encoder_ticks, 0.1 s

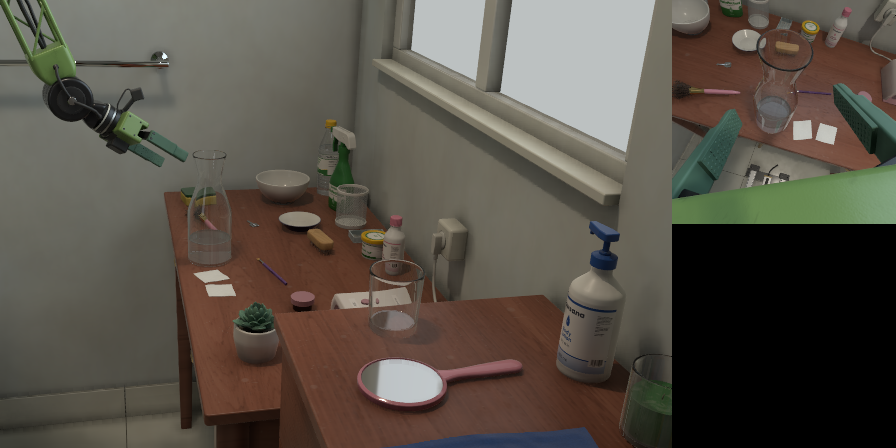R joints -2 34 125 -11 -35 -20, 890 50 251, 81 13 -57, 38 -86 35, 104. Torso joints 638. Base. Camera 792 -1612 745, 26 90 -36, 97 -26 6
2028,2438,3468,1927,1655,1816,104,638,0,0,2048

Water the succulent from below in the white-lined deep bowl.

2013,2458,3484,1997,1585,1947,104,638,0,0,2048
